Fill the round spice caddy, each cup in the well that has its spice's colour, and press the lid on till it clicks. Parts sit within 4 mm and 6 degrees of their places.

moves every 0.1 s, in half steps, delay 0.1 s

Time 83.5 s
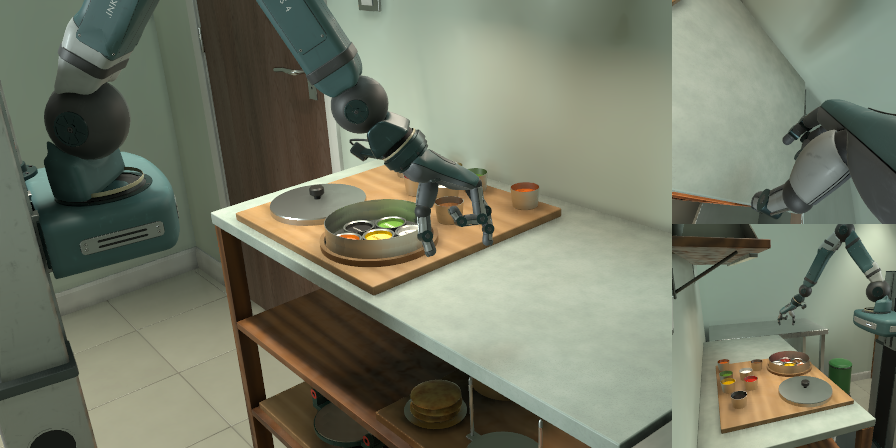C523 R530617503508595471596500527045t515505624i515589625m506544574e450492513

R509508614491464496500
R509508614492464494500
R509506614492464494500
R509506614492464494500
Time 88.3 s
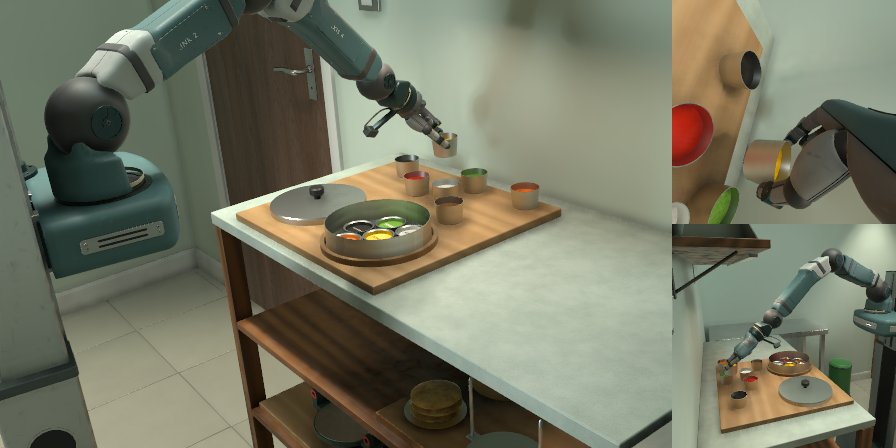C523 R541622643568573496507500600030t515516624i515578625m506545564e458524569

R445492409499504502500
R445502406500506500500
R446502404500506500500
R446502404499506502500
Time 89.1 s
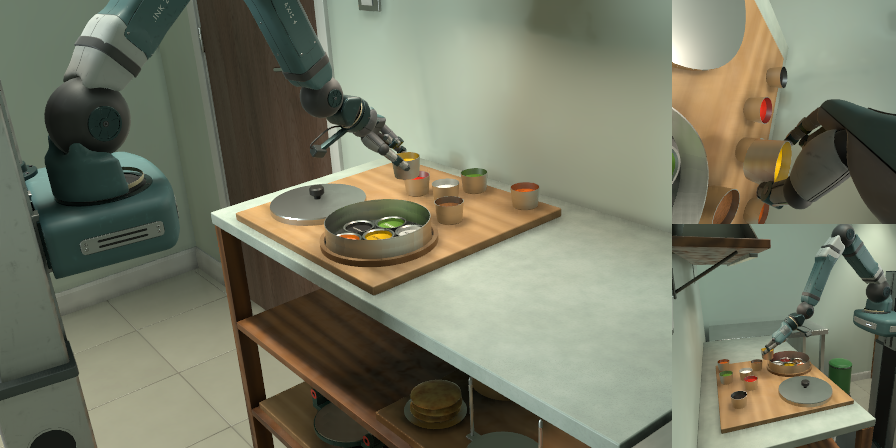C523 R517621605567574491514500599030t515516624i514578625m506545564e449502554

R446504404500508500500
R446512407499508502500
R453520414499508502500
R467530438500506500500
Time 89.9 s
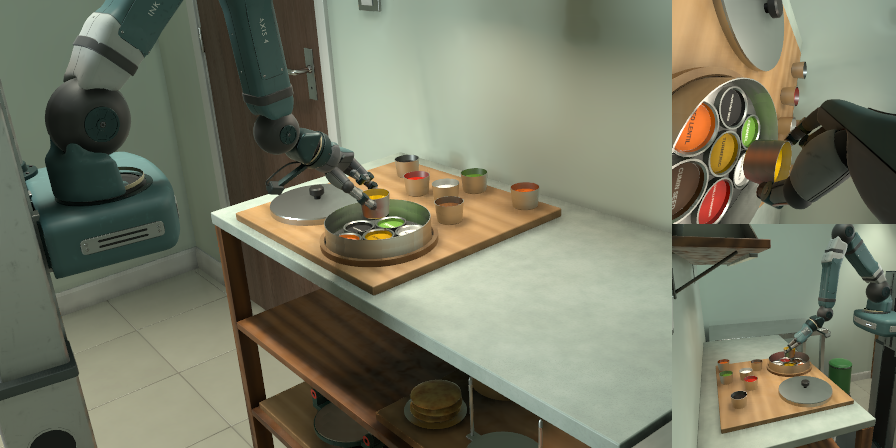C523 R503628581566574486522500598030t515516624i515578625m506545564e451500550

hold
R500518500
R499536502
R499544502
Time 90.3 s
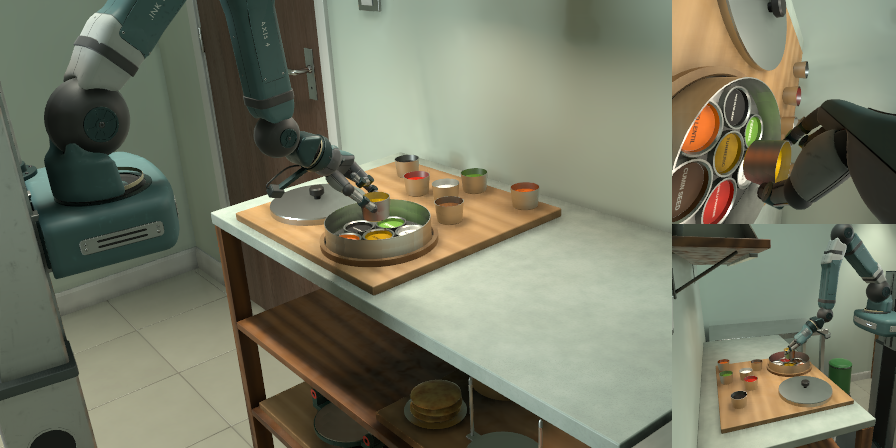C523 R503632581566574485522500598030t514516624i515578625m506545563e453503551

R499544502
R498538499
R500530500t501515498i502484498
R500516500t500505500i500495500
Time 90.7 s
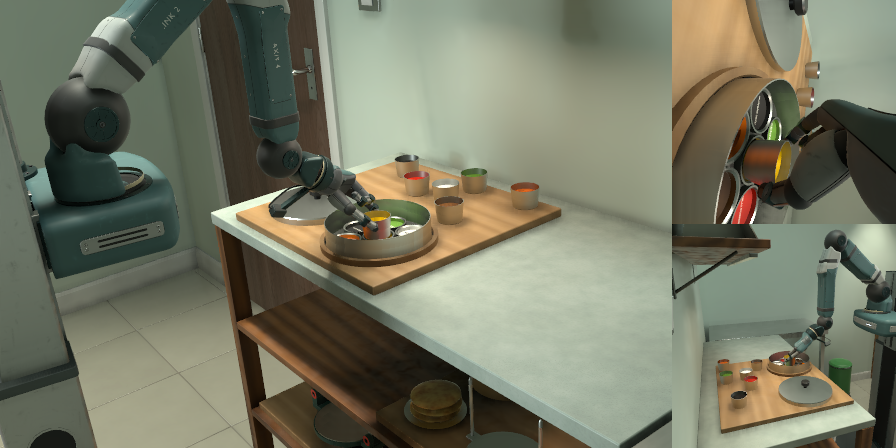C523 R503640581566574486522500598030t514516624i516578626m506545563e458511555

Rt500499500i500501500
Rt500497500i500503500
Rt500496500i500504500
hold
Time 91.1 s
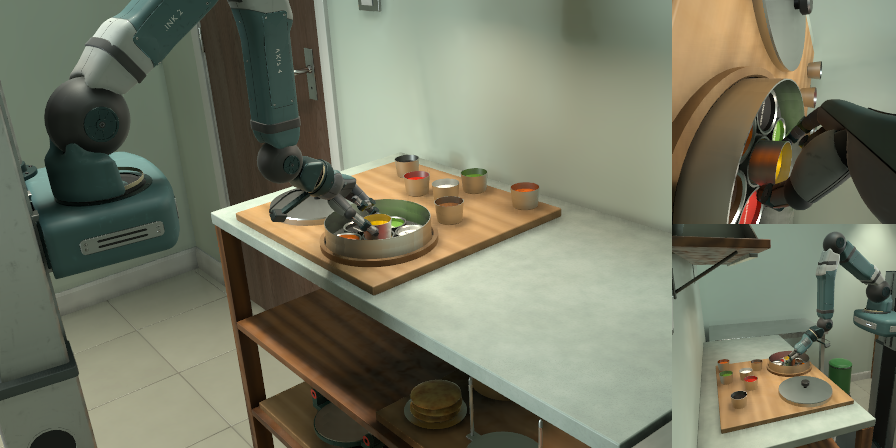C523 R503641581566574486522500598037t514512624i515583626m506545563e459511556

R500500500m500499502
Rt501499500m500499506
hold
Rm500500506
Rm500500506
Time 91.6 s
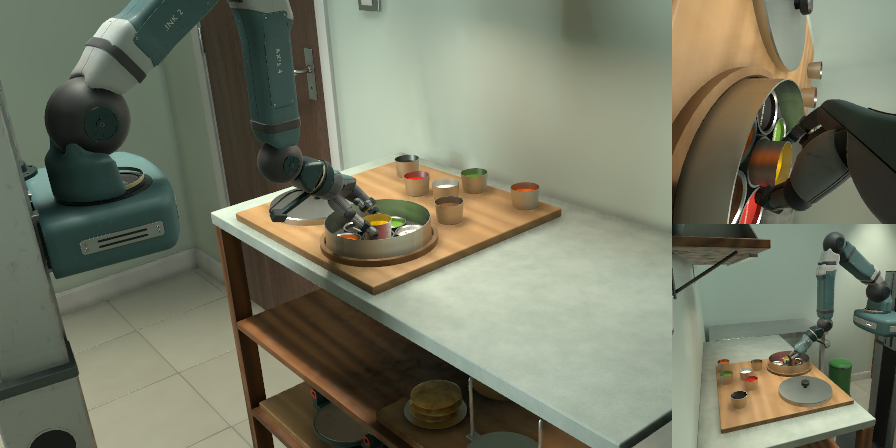C523 R503641581566574486522500598037t515511624i515583626m506544569e459511556

hold
hold
R500482500m500500501
R502460501t500494500i500505500
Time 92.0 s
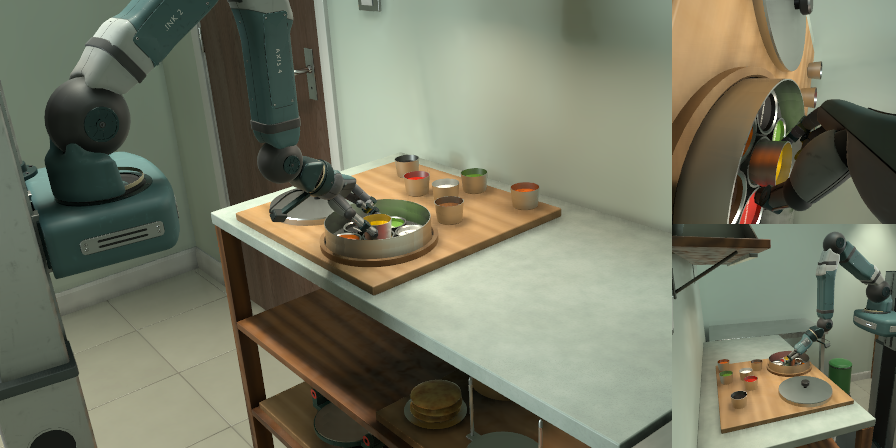C523 R503640581566574486522500598037t515511624i515583626m506544574e458510555

R509434504499502502500
R523422508499504504500
R551432517502508508500
R579452526503512509500
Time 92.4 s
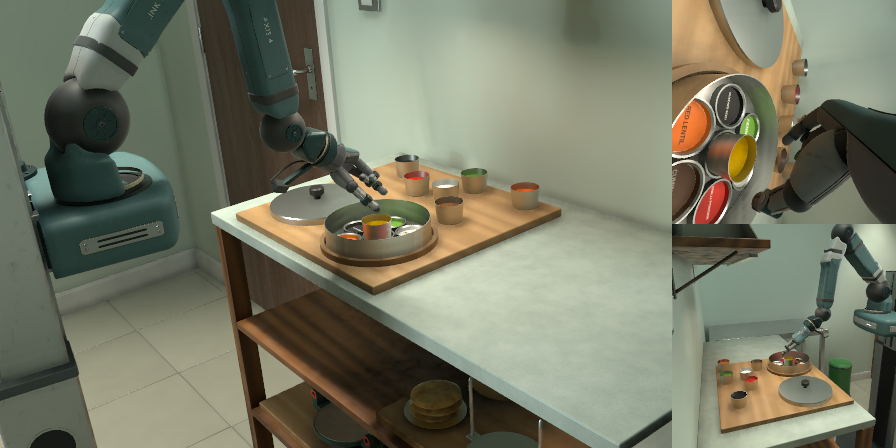C523 R508626583563576484524500597045t515505624i515588626m506544574e449499548

R596474532503514509500
R599490532502514511500
R599498532502514511500
R601500533503512509500
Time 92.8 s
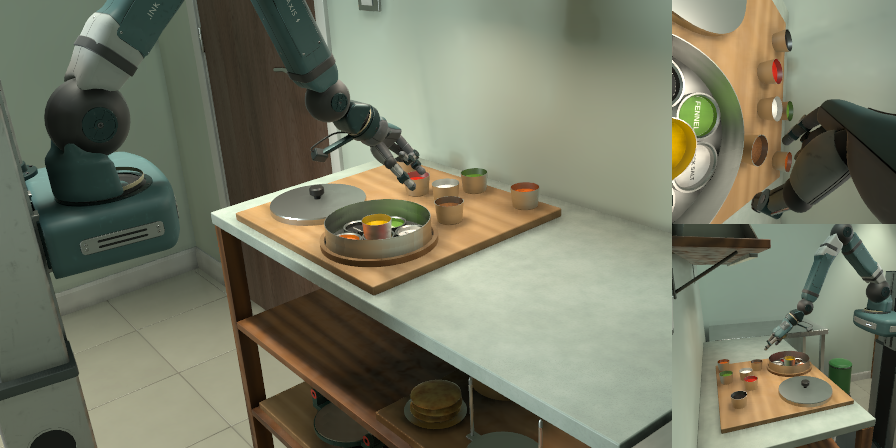C523 R528622590555581480534501594045t515505624i515588626m506544574e454502548

R599500534504512508500
R599500534506514509500
R599500534506514509500
R598502533506512509500
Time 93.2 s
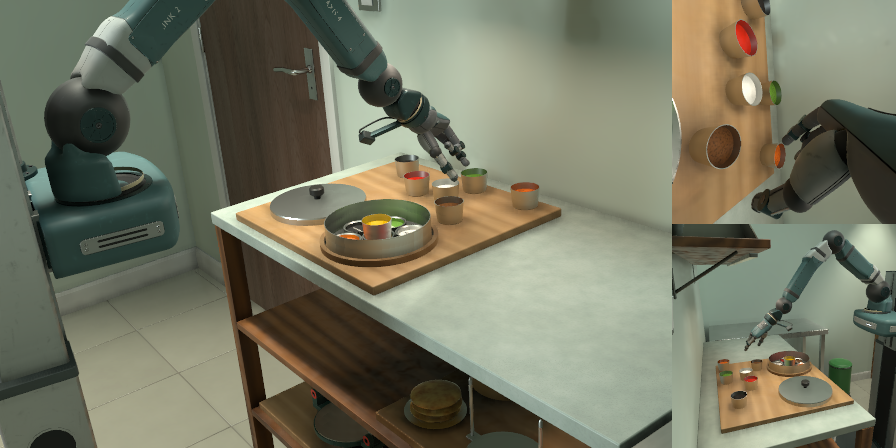C523 R549623597546586478543500590045t515505624i515588626m506544574e463512550

R598502533506512509500
R598504533506512509500
R596514532506512509500
R587526531506510506500
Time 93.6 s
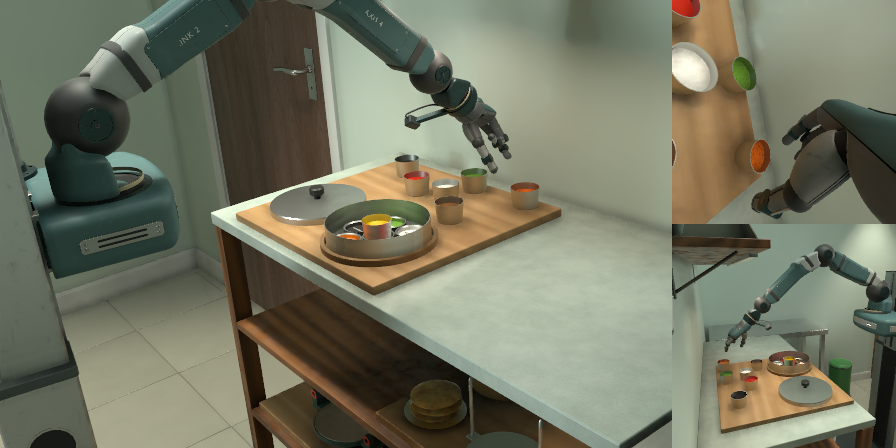C523 R570624603538590477551501586045t515505624i515588626m506544574e472528553

R559534522505506503500
R531534511
R511522505501500498500
hold
